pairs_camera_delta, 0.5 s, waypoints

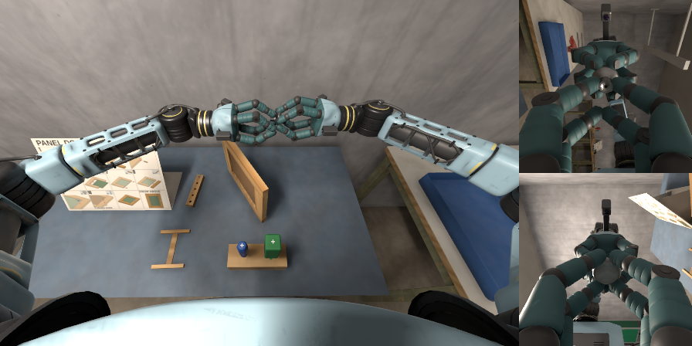R 52 -131 448, -100 0 -1, -1 57 82, 2, tips 19 -7 130, 19 12 130, -19 12 130, -19 -9 130. L 27 -116 439, 100 0 1, 1 -57 -82, 9, tips 19 12 130, 19 -13 131, -19 -9 129, -19 2 128. Base. Head 0 55. Camera 720, 0 -57 -82

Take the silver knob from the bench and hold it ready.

R: position x=+1 y=+0 z=+0 rotation rx=+0.1 ry=+0.8 rz=+0.0 grip=-2 thumb thumb_x=+0 thumb_y=+6 thumb_z=-3 index index_x=+0 index_y=-9 index_z=-4 middle middle_x=+0 middle_y=-9 middle_z=-4 ring ring_x=+0 ring_y=+11 ring_z=-5 | L: position x=-19 y=+1 z=+0 grip=+37 thumb thumb_x=+0 thumb_y=+22 thumb_z=+1 index index_x=+0 index_y=-23 index_z=-1 middle middle_x=+0 middle_y=-22 middle_z=+2 ring ring_x=+0 ring_y=+28 ring_z=+2 | base forward=+0 left=+0 turn_left=+0.0 | head pan=+0.2 tilt=+0.0
